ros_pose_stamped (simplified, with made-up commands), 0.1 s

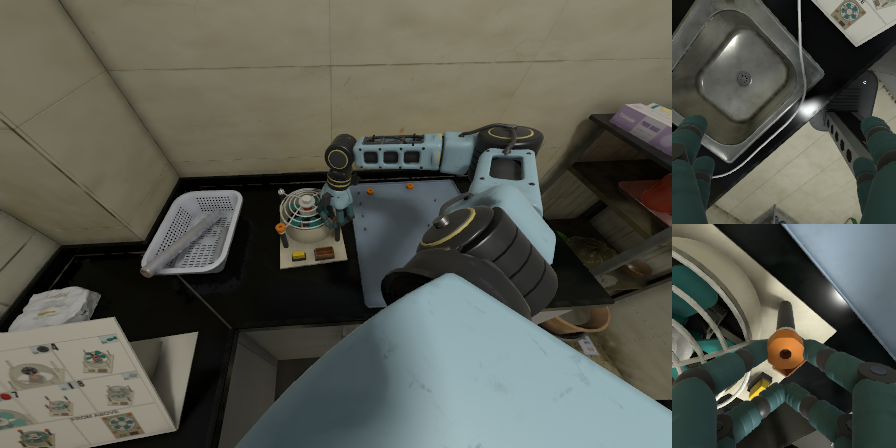R 393 -368 117, 0 15 -99, -100 -2 0, 20, tips 18 -17 131, 19 19 131, -19 6 127, -19 -5 127. L 231 391 369, 0 0 -100, 0 -100 0, 112, tips 19 66 131, 19 -66 131, -19 -66 131, -19 66 131. Base. Head -48 51. Camera 102 -57 639, 42 -46 -78, -74 -67 0
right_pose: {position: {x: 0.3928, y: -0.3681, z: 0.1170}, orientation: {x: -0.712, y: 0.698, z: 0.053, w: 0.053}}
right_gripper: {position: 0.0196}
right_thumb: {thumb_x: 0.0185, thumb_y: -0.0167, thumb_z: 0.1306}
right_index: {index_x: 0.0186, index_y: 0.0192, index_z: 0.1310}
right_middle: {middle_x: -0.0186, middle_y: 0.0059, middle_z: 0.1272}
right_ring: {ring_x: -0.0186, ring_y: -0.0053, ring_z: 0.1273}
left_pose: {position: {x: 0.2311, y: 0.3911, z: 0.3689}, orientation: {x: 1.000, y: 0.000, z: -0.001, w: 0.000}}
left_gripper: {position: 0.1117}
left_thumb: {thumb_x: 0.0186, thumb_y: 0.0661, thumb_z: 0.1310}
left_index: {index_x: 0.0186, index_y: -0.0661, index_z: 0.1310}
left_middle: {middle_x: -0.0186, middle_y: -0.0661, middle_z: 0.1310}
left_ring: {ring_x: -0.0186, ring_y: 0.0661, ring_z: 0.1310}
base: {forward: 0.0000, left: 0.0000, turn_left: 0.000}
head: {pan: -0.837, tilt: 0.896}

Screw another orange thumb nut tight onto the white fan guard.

right_pose: {position: {x: 0.4007, y: -0.3683, z: 0.1154}, orientation: {x: -0.526, y: 0.847, z: 0.039, w: 0.064}}
right_gripper: {position: 0.0044}
right_thumb: {thumb_x: 0.0183, thumb_y: -0.0012, thumb_z: 0.1246}
right_index: {index_x: 0.0186, index_y: -0.0063, index_z: 0.1201}
right_middle: {middle_x: -0.0186, middle_y: -0.0051, middle_z: 0.1212}
right_ring: {ring_x: -0.0186, ring_y: 0.0058, ring_z: 0.1213}
left_pose: {position: {x: 0.2311, y: 0.3912, z: 0.3689}, orientation: {x: 1.000, y: 0.000, z: -0.001, w: 0.000}}
base: {forward: 0.0001, left: 0.0001, turn_left: 0.000}
